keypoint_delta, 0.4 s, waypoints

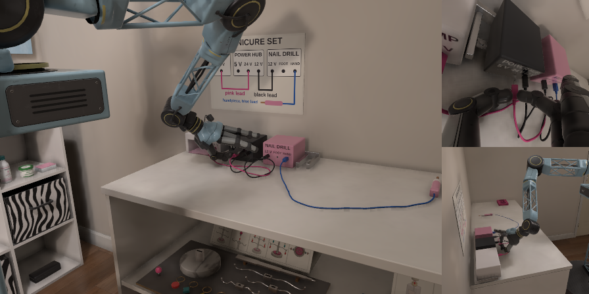R 41 379 1244, 73 64 24, 67 -59 -45, 6, tips 0 -17 158, 30 102 174, 0 13 160, -30 93 177. Base. Camera 420, -1 27 96, 100 4 0

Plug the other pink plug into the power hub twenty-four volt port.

R500513481505473539497480545t500509495i500505496m500485492r500501500 B500500500
